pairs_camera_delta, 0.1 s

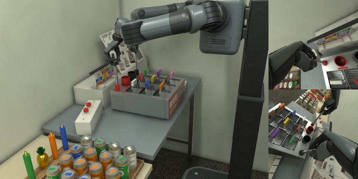R 9 -254 1677, 20 81 56, -57 56 -60, 1, tips 15 36 123, 25 59 125, 6 48 122, -13 41 60. L -104 -150 1455, 28 89 36, 96 -22 -20, 2, tips 17 -38 123, 25 -61 124, 6 -52 123, -13 -40 61. Base. Camera 741, -5 -91 -40

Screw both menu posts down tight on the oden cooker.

R: position x=+0 y=+1 z=+0 rotation rx=+1.2 ry=+22.2 rz=+10.3 grip=-1 thumb thumb_x=+7 thumb_y=+31 thumb_z=-15 index index_x=-2 index_y=-21 index_z=-9 middle middle_x=+0 middle_y=-6 middle_z=-3 ring ring_x=+0 ring_y=+0 ring_z=-2 | L: position x=+0 y=-2 z=+3 rotation rx=+1.9 ry=+24.6 rz=+10.9 grip=-2 thumb thumb_x=+4 thumb_y=-28 thumb_z=-13 index index_x=-1 index_y=+15 index_z=-6 middle middle_x=+0 middle_y=+10 middle_z=-6 ring ring_x=+0 ring_y=+0 ring_z=-3 | base forward=+0 left=+0 turn_left=+0.0
